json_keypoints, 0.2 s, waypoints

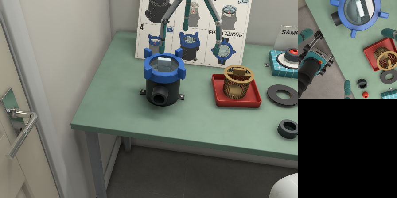R 609 -27 1063, 0 0 -100, 15 -99 0, 152, tips 0 -82 199, 71 41 200, -71 41 200. Camera -50 334 1518, 70 -26 -67, -34 -94 1
{"arm": {"points": [609.0, -26.4, 1183.3, 596.1, 58.2, 1063.1, 621.9, -111.4, 1063.5], "thumb": [0.0, -82.2, 199.2], "index": [70.9, 41.0, 199.8], "middle": [-71.3, 41.3, 199.8]}}

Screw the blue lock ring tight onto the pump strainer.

{"done": true}
